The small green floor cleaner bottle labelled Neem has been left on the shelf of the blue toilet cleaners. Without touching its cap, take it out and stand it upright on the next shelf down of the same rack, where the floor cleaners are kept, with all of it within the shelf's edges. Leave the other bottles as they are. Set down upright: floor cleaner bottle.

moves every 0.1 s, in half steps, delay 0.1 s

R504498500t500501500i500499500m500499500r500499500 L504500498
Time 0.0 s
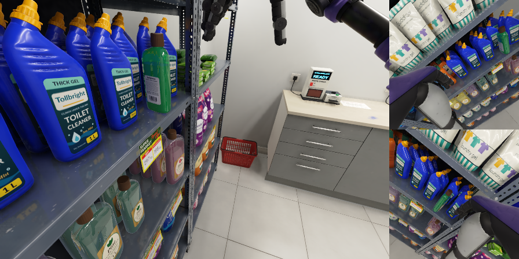C531 R534507393500600500406500534168t526482716i537682718m507683719r478684713l451681680e638471473 L499499254500600499594500467168t526519716i537318718m507317719r478316713l451319680e540475131

R502498495497506499500t500509501i500491501m500491500r500491500l500494504
R500500487493514495500t500513501i500485501m500488500r500488500l500491505
R500502478492520493500t500515501i500487500m500488500r500488500l500494503
R499504476491524491500t500513500i500489500m500488500r500488500l501496502
R498504474491528491500t500512500i500488500m500488500r500488500l501494503
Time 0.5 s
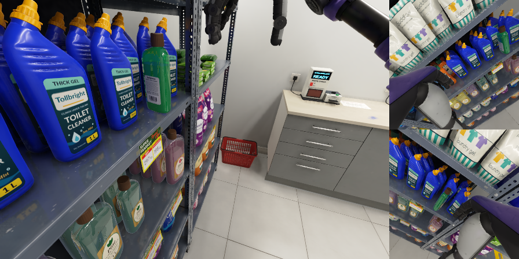C531 R534507389504600494411506545143t526498718i537665719m507669719r478669713l451672685e635470471 L499499254500600499594500467168t526519716i537318718m507317719r478316713l451319680e540476131

R499506473491530491500t500512500i500488500m500488500r500488500e458480463 L504496500
R497508472490534494500t500513500i500489500m500488500r500488500l500492504e471464459
R496506471490536494500t500511500i500488500m500488500r500488500l500489504e477458456
R495506469491538496500t500510500i500488500m500488500r500488500e480454454
R495508469493538499500t500509500i500488500m500488500r500488500l500489502e476464454
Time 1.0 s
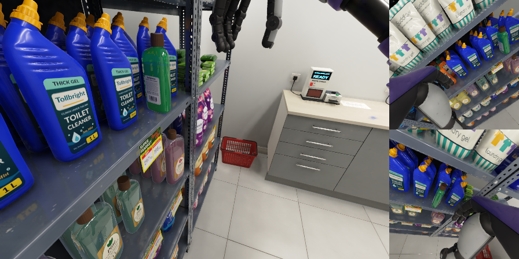C531 R532510381507598481431519570103t526518718i537645719m507648719r478648713l452658690e630460462 L499499254500600499594500467168t526519716i537318718m507317719r478316713l451319680e540475131

R494510471495538503500t500509500i500488500m500488500r500488500l500487500e470478459
R493514474496540505500t500509500i500495500m500488500r500489500l500489500e476470454
R491514475497540508500t500509500i500495500m500495500r500495500l500490500e479464452
R491512475498538510500t500502500m500496500r500497500l500495500e471476454
R489514474499538512500t500502500r500498500l500496500e463486456
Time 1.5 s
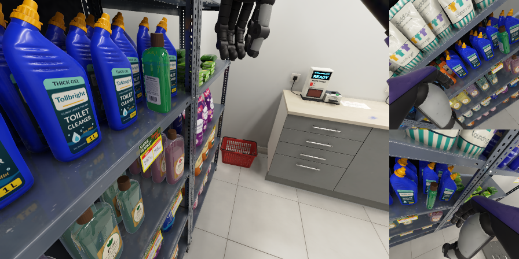C531 R528514374495597475463522590073t526532718i537631720m507632719r478633713l452640691e629448450 L499499254500600499594500467168t526519716i537318718m507317719r478316713l451319680e540475131

R486518478502538512500i500499500m500499500l500496500
R485518481503536514500t500506499i500496499m500498499
R484518482504536516500t500501500i500499500m500499500
R483520484508536519500i500501500m500500501
R483520484508534520500m500501500
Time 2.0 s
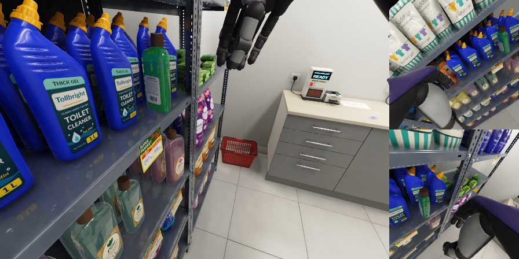C531 R522519369472594482496517598068t526535717i537628719m507629719r478631713l452635691e624442439 L499499254500600499594500467168t526519716i537318718m507317719r478316713l451319680e540476131

R480522488509532522500
R476522492510530524500e454494438
R475524495513528525500
R472524499514526527500
R471526501514522527500
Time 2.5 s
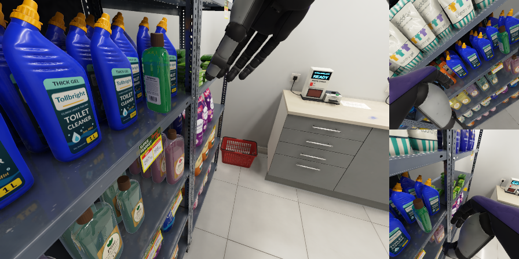C531 R513526369448586504523509597070t526534718i537630719m507630719r478631713l452635691e617436422 L499499254500600499594500467168t526519716i537318718m507317719r478316713l451319680e540475131

R469526505514518527500
R467524511514516527500
R465522514514514527500
R463520515514510522500
R461518516514508518500
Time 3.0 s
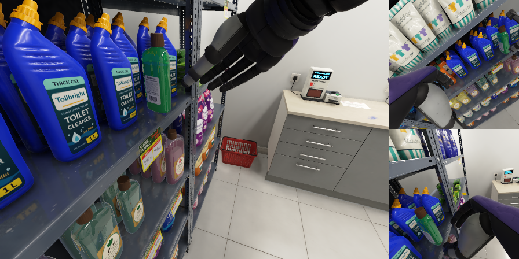C531 R501532373430567525537504593070t526534718i537630719m507630719r478631713l452635691e607437407 L499499254500600499594500467168t526519716i537318718m507317719r478316713l451319680e540475131

R463512520512508514500
R467508519510508511500e460530471
R477502512505504506500
hold
hold
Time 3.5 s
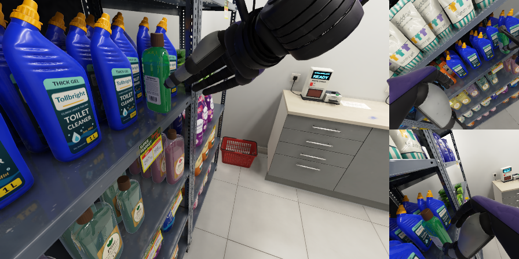C531 R491534378426557535543500590070t526534718i537630719m507630719r478631713l452635691e599441397 L498499254500600499594500467168t526519716i537318718m507317719r478316713l451319680e540475131

R507498501
hold
hold
hold
hold
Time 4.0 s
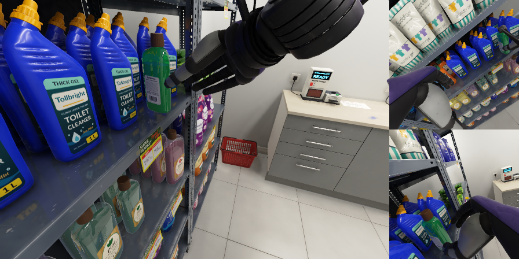C531 R492534379426557535542500591070t526534718i537630719m507630719r478631713l452635691e599441398 L498499254500600499594500467168t526519716i537318718m507317719r478316713l451319680e540476131

R505496497
hold
R504498498
hold
R498500501
R480498513
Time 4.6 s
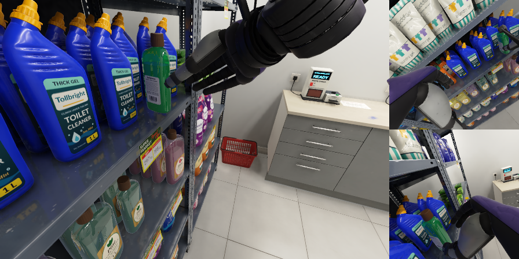C531 R492534378426557535542500591070t526534718i537630719m507630719r478631713l452635691e600441398 L499499254500600500594500467168t526519716i537318718m507317719r478316713l451319680e540476131

R460498523
R450500529
R449500527
R456498523499500503500
R464496521
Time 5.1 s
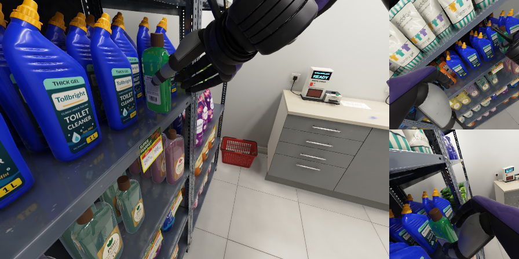C531 R481534384427558535543500590070t526534718i537630719m507630719r478631713l452635691e596444399 L498499254500600500594500467168t526519716i537318718m507317719r478316713l451319680e540476131

R469496519
R473496514
R486498507
hold
hold
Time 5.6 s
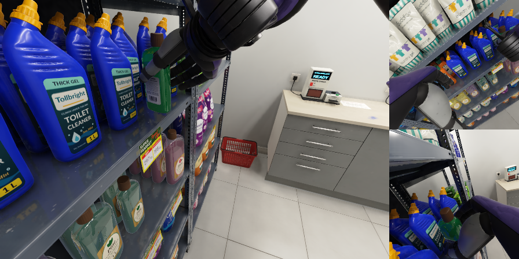C531 R472534389427558535543500590070t526534718i537630719m507630719r478631713l452635691e594448400 L498499254500600499594500467168t526519716i537318718m507317719r478316713l451319680e540476131

hold
hold
Rt500501500r500499500l500501500
Rt500505500i500496500m500496500r500495500l500496500
Rr500495500
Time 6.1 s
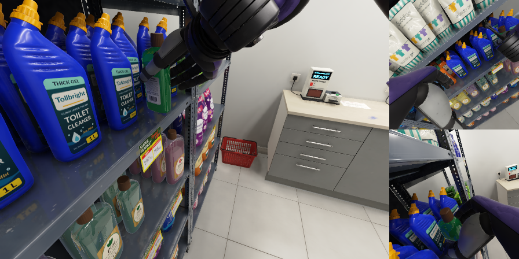C531 R472534389426557535543500590070t526534718i537630719m507630719r478631713l452635691e594447401 L499499254500600500594500467168t526519716i537318718m507317719r478316713l451319680e540476131

Rt500505500i500496500m500496500r500495500
Rt500504500i500496500m500496500r500495500l500496500
Rt500504500i500496500m500496500r500495500l500496500
Rt500504500i500496500m500496500r500495500l500496500
Rt499504500i500496500m500496500r500495500l500496500
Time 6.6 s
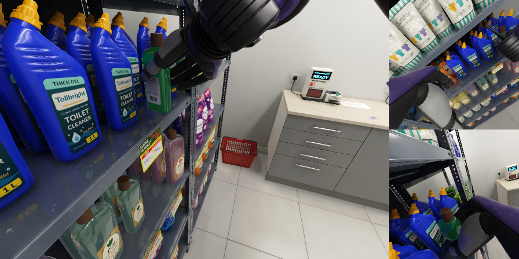C531 R472534389426557535543500590056t527541718i536623719m507623719r478622713l452628691e594447400 L499499254500600499594500467168t526519716i537318718m507317719r478316713l451319680e540476131

Rt499504500i500496500m500496500r500495500l500496500
Rt500504500i500496500m500496500r500495500l500495500
Rt500505500i500496500m500496500r500495500l500495500
Rt500499500i500501500m500496501r500495500l500495500
Rt501506499i500498500m499500500r500499500l500496500
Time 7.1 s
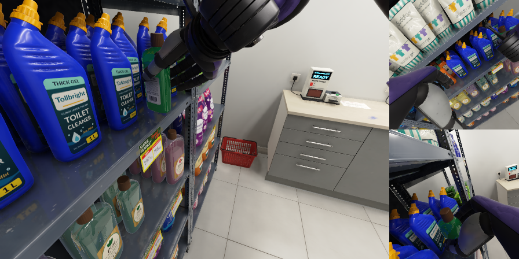C531 R472534389426557535543500590045t526546718i536617719m507617719r478614713l452621691e594447400 L499499254500600500594500467168t526519716i537318718m507317719r478316713l451319680e540476131

Rt501518496i500492498m500498499
Rt502529492i500486496m500495497
R504496498t502528492i500485496m501493497r500497499
R504492500t502528492i499484496m500492497r500495498l500498500
R504482500t502526493i499483496
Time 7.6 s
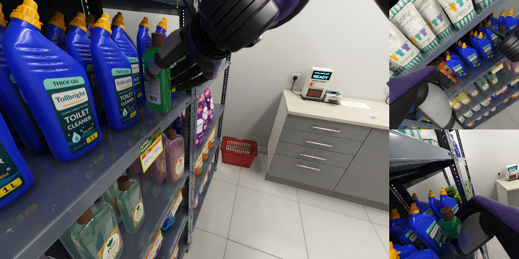C531 R472534389426557535543500590041t527550717i537617719m507617719r478614713l452617691e594447400 L499499254500600499594500467168t526519716i537318718m507317719r478316713l451319680e540476131

R505472497
R507474496
R509482495
Re484514490
hold
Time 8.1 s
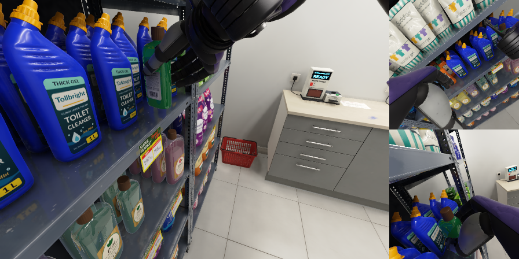C531 R473530389426558535543500590041t526550717i536617719m507616719r478613712l452616691e596446401 L499499254500600499594500467168t526519716i537318718m507317719r478316713l451319680e540476131

hold
R519494490
R542490478
R568484466
R583480461502496499500
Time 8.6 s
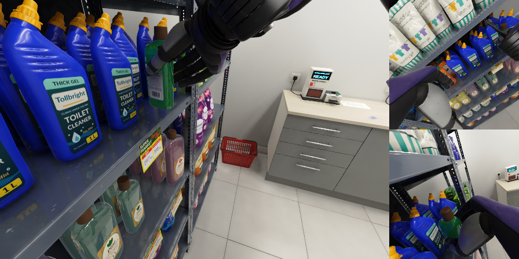C531 R476529387426557535543500590041t526550717i536617719m507616719r478613712l452616691e597444400 L498499254500600499594500467168t526519716i537318718m507317719r478316713l451319680e540476131

R591492459502492499500
R594514460499488498500e515490512
R580548467498486496500e499506512
R557580475500486496500e474528511
R534602482500488496500e452548507
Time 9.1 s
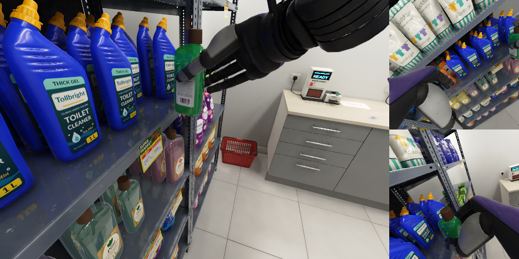C531 R499532376421555527533500594041t526550717i536617719m507616719r478613712l452616691e605436402 L499499254500600500594500467168t526519716i537318718m507317719r478316713l451319680e540476131

R518610486497490495500e442558501
R510610488497494495500e436564495
R508608489500496496500e433570488
R505606488t501527493r501497499e433576483
R501608486e433582481
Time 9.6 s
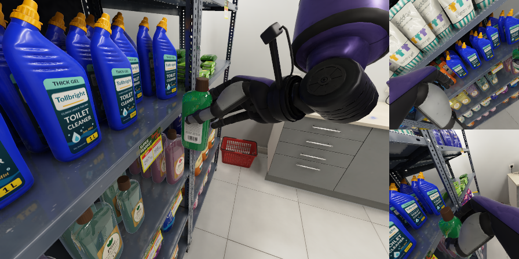C531 R503562372419555520524500597041t526550717i536617719m507616719r478613712l452616691e593448399 L499499254500600499594500467168t526519716i537318718m507317719r478316713l451319680e540475131

R498602488497502495500e432598500
R494590489498504496500e435610518
R493580490498506496500e441618529
R490580489498506496500e445632533
R484578490497506499500e452636534
